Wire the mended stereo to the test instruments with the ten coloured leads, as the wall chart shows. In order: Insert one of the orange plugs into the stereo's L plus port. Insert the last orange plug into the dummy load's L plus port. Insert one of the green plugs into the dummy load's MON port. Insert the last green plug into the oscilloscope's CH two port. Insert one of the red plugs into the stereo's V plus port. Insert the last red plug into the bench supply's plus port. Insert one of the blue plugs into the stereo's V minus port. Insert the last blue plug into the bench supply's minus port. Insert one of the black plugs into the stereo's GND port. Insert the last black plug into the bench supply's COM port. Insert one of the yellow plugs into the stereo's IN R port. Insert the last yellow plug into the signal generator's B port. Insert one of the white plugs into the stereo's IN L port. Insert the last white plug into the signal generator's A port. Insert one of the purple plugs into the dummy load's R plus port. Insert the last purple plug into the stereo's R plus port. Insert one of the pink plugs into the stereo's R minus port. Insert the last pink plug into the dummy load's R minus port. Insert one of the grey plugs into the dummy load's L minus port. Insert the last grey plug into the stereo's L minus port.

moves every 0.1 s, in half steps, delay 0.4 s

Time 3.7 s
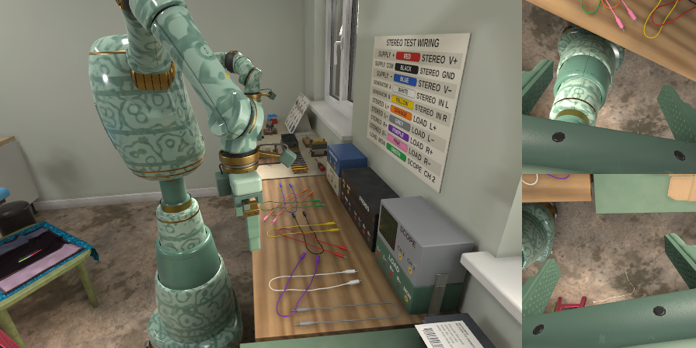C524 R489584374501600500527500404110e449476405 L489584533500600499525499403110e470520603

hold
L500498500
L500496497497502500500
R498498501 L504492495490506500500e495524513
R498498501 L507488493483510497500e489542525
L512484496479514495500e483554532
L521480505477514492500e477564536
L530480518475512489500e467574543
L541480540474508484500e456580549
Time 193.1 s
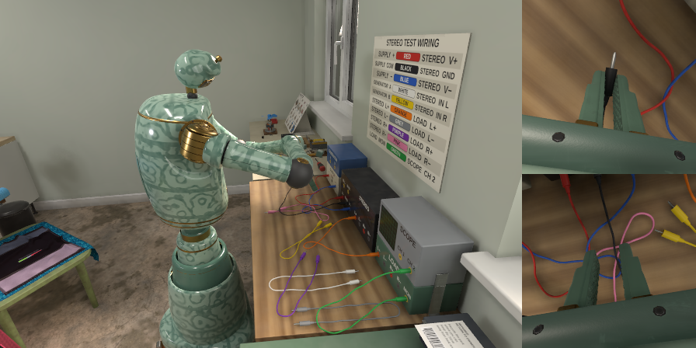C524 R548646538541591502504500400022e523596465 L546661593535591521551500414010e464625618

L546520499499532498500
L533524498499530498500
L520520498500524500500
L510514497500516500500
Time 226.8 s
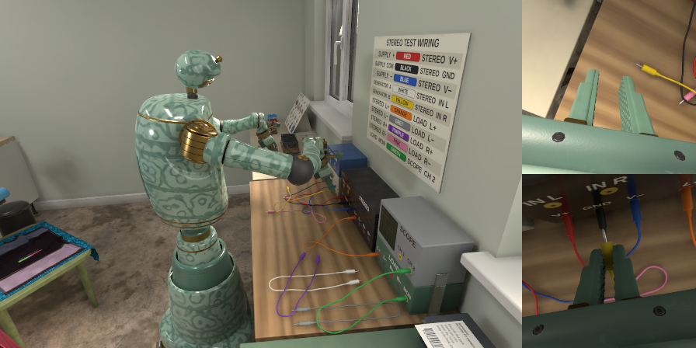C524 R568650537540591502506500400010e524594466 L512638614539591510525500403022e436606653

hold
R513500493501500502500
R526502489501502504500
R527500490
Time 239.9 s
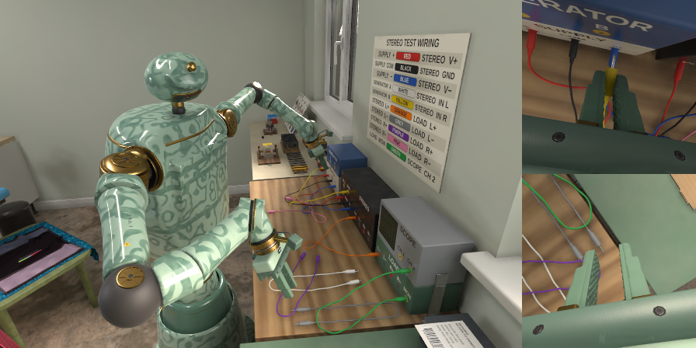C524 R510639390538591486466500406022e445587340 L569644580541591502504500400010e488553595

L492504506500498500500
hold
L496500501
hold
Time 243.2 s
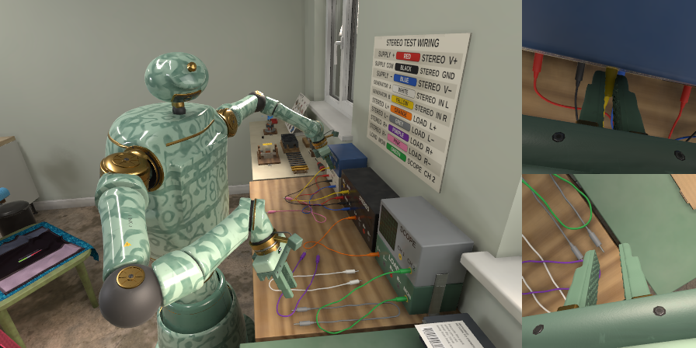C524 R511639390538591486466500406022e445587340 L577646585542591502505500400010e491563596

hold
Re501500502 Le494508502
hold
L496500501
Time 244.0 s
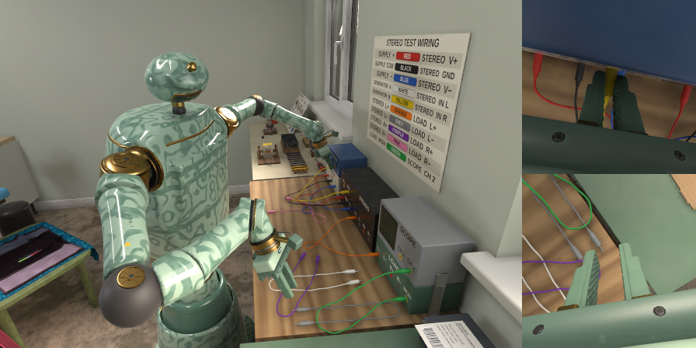C524 R511639390538591486466500406022e445587340 L578646585542591502505500400010e488567597

hold
hold
Re500500500 L493502500498498501500e496510501
Le493512500
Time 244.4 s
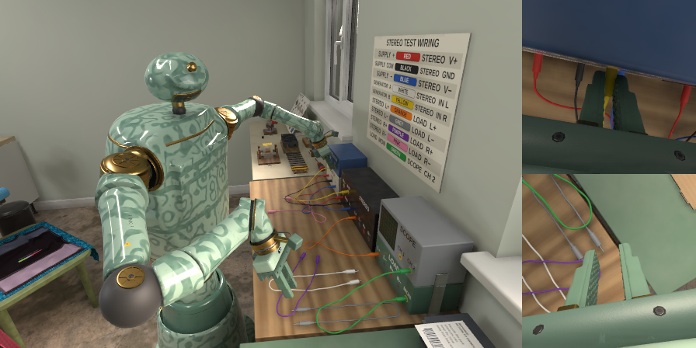C524 R511639390538591486466500406022e445587340 L578646585543590502505500400010e488568597

hold
Le498512501
Re500498500 L493502500e496516501
Le494520499
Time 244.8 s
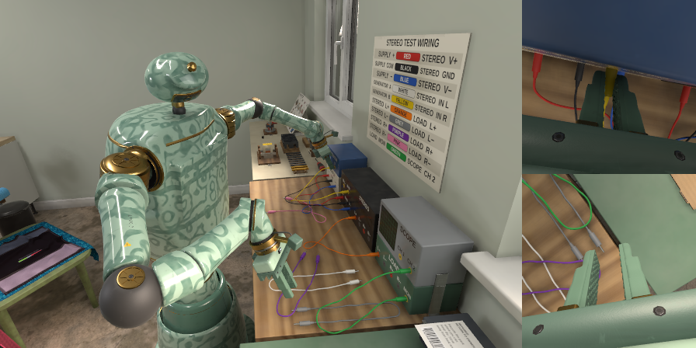C524 R511639390538591486466500406022e445587340 L578646585543590502505500400010e487570597

hold
Le494516499
hold
hold
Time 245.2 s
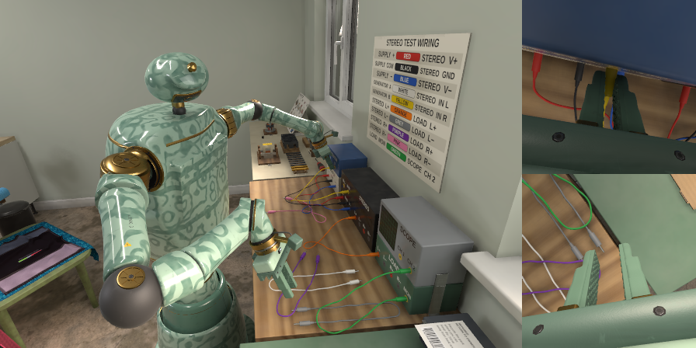C524 R511639390538591486466500406022e445587340 L578645585543590502506500400010e486572597

hold
hold
L497498500500500500500
hold
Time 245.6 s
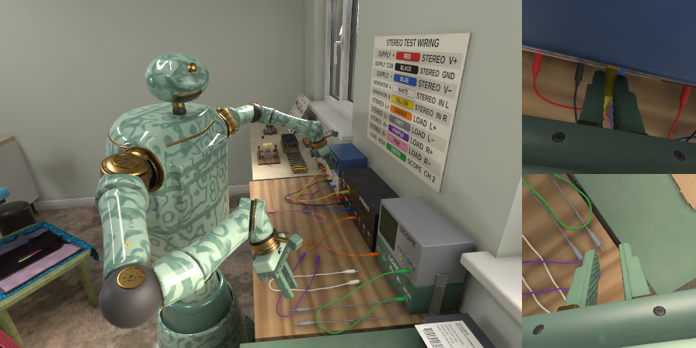C524 R511639390538591486466500406022e445587340 L578645585543590502506500400010e485575597

hold
hold
L499498498
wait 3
L498498501500500500513
hold
hold
L489490495
L479478491500500503500
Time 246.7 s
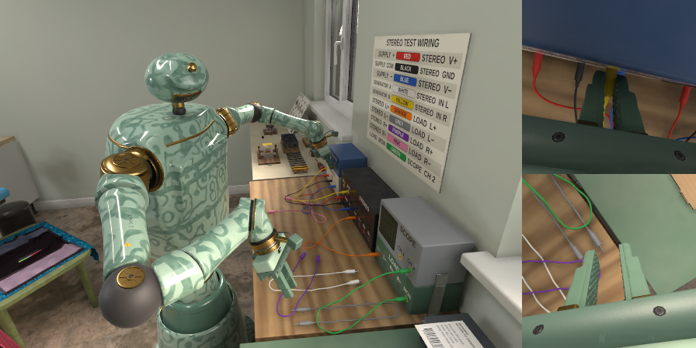C524 R511639390538591486466500406022e445587340 L578645585543590503506500400010e486575597

L473474470e483498507
L478480442500502500500e495486503
L485494417e518482497
L491506401
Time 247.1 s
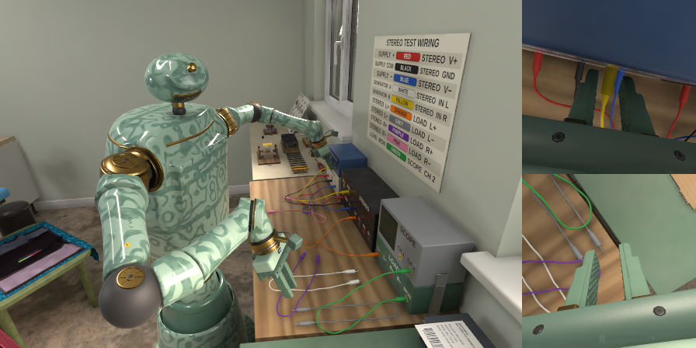C524 R511639390538591486466500406022e445587340 L577645584543590503506500400023e485576598

L492512395
L493512394
L493512394
L493512394
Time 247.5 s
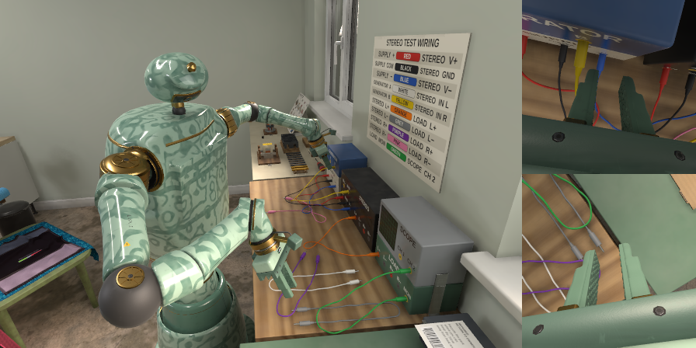C524 R510639390539591486466500406022e445587340 L572641573542591502505500400023e483574598

L492512395
L492512395
L493512394
L493512394499502498500
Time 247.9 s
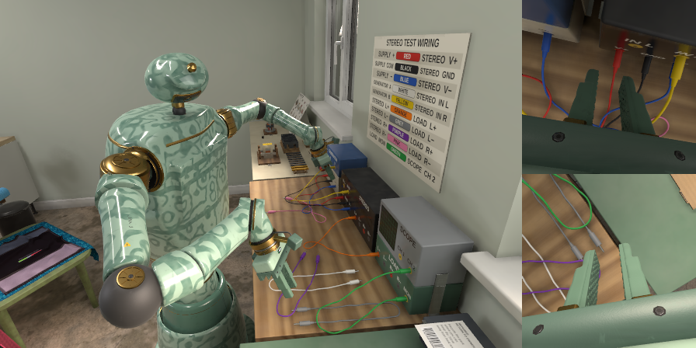C524 R510639390538591486466500406022e445587340 L570644550542591502505500400023e495571594

L493512394
L492512395
L490512394e564494415
L490512394
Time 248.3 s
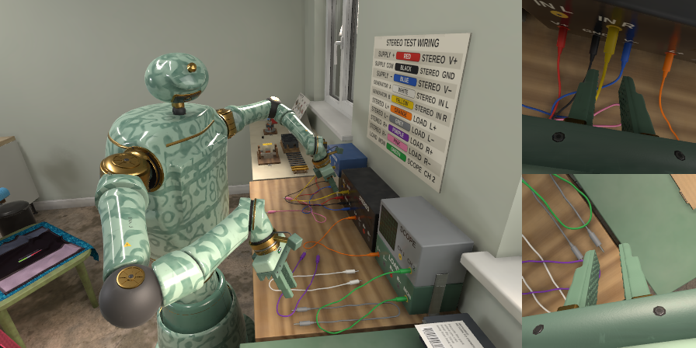C524 R510639390538591486466500406022e445587340 L568647528541591502505500400023e510569583

L493510394
L492512395
L492512395
L492512395
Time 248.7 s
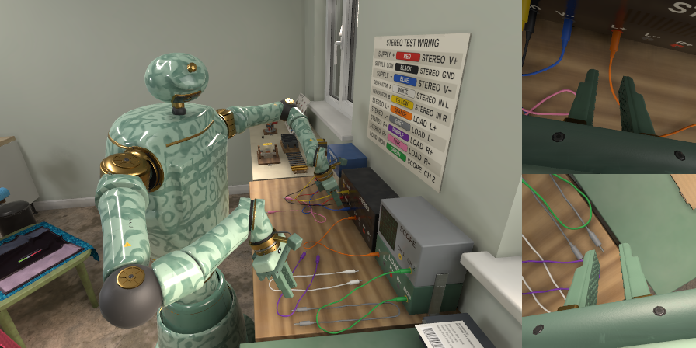C524 R510639390538591486466500406022e445587340 L566650505541591502504500400023e525568566

L492512395
L490512394498502501500e512510400
L492510395
L490512397
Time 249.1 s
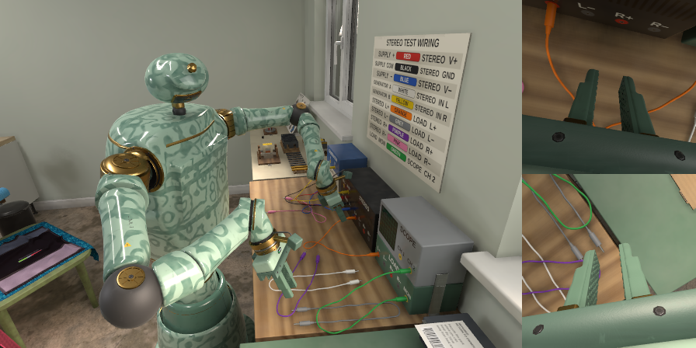C524 R510639390538591486466500406022e445587340 L565653482541591502504501400023e535570545

L490518404
L492524417
L496532444
L497536472
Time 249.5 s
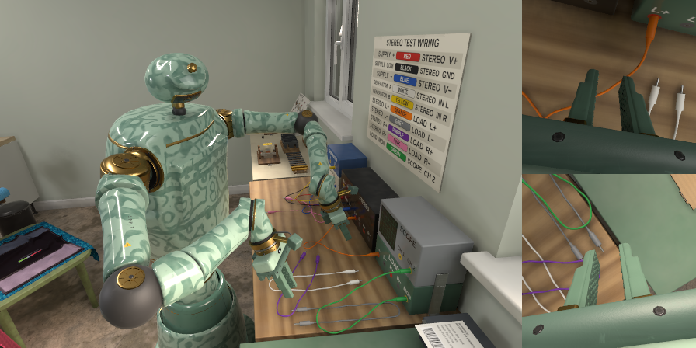C524 R510639390538591486466500406022e445587340 L563655459541591502504501400023e537573523

L500526493
hold
hold
hold
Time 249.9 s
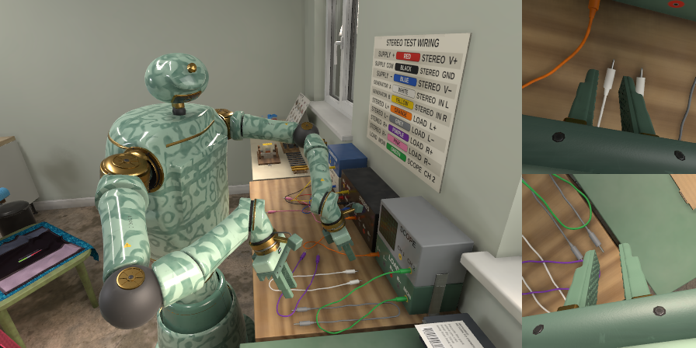C524 R510639389538591486466500406022e445587340 L561662441541591502504501400023e534581504

hold
L500528503500502500500
L498554504
L498552504500502500500
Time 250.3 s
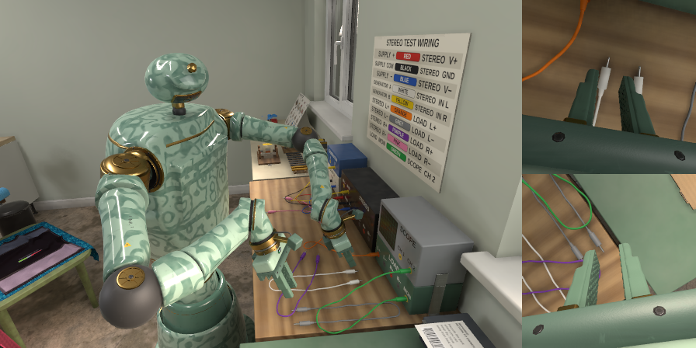C524 R510639390538591486466500406022e445587340 L561664440541591502503500400023e534582504

L500534503
L498518501
hold
hold
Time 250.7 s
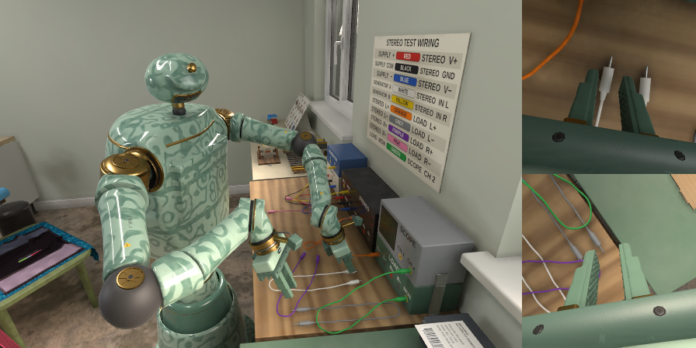C524 R510639390538591486466500406022e445587340 L561673441541591501502500400023e532588503

L500498500500500500477
hold
hold
hold
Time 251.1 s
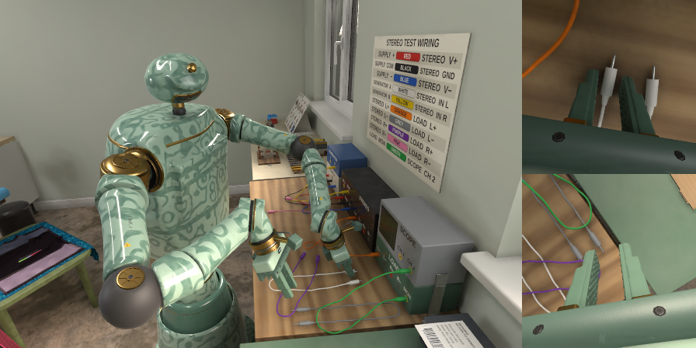C524 R510639390538591486466500406022e445587340 L561675441541591501502500400023e532589503

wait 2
R498486501500494500500 L496478501e506480501
R500470503500486500500 L493456500e509464506
R501452504500476500500 L492436499499502498500e513456511
R501440504500468500500 L487426495499506498500e512452513
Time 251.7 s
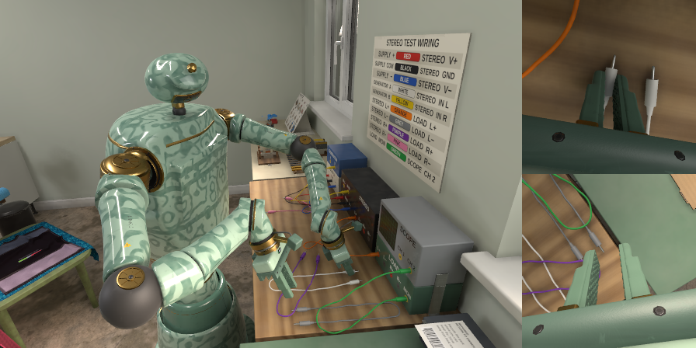C524 R510639390538591486466500406022e445587340 L561675441541591501502500400010e532589503

R501434504502466499500 L479414491500516497500e513444518
R501432504502466499500 L472404485500526497500e511438519
R500430503500464500500 L466400483499532496500e508436521
R501430504500464500500 L464398481501536494500
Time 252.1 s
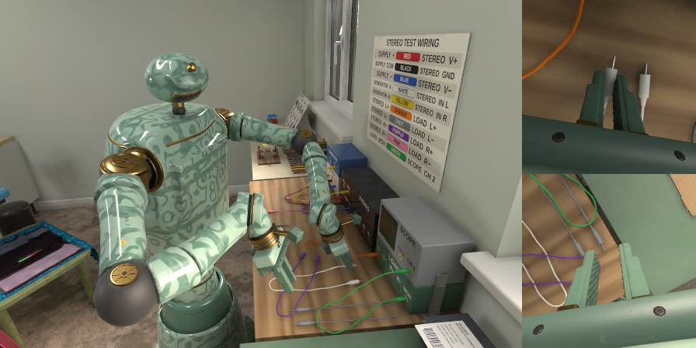C524 R511633390540591490475500403022e444584339 L560667440541591500501499400010e534583505

R501432504500464500500 L462398481500538493500
R498434504500464500500 L460398479498538494500
R498442504500466500500 L462398481498536497500
R498456504502466499500 L462398481497536495500
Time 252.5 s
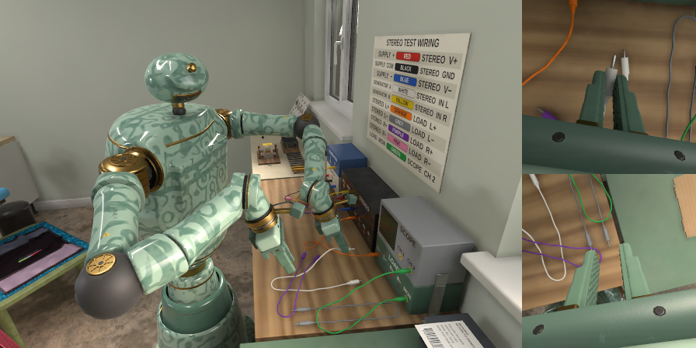C524 R511619391541591501501500400022e440577336 L554647438543590492484499401010e536570509

R501474504502466499500 L464396481497536492500
R500488503500468500500 L467394482497534492500
R500496503500476500500 L474392484494530492500
R498498504500484500500 L480390485490528490500
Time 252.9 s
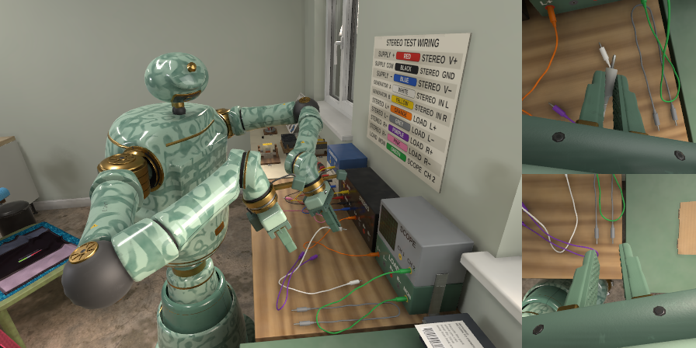C524 R510605391539591511528500404022e439572335 L546625434543588479457500410010e536557514

R498498501500492500500 L487388489486524488500
L491388491485520486500
L498388494484518484500
R498500501 L501390494482516486500
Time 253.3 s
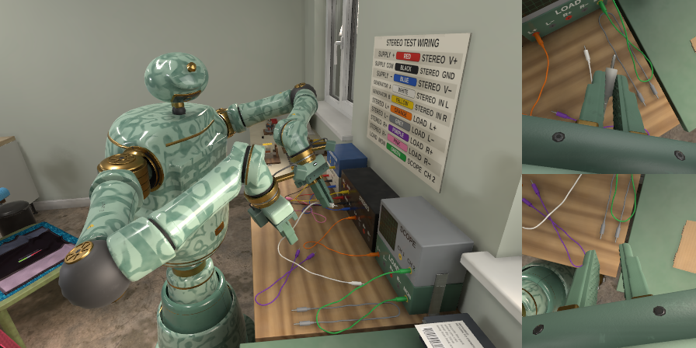C524 R510602392536591520549500413022e438572335 L539603430542584466436500423010e534546519

L502400496483514487500
L500414497486512488500
L499428496489510491500
L500440497490508493500
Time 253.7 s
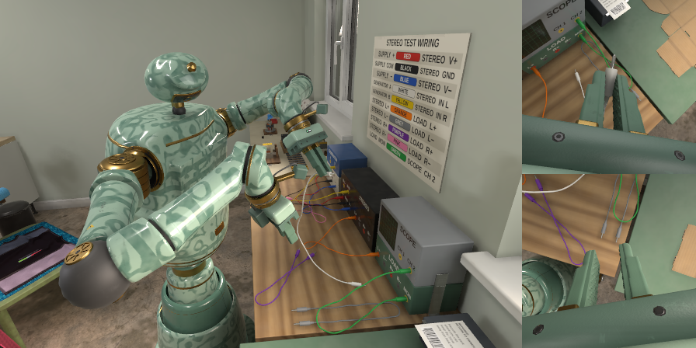C524 R510602392535591522552501415022e438572335 L537578428543575450424500435010e532539526

L500444497490508493500
L499442498488508494500
L499442498489508495500
L499442498491508494500
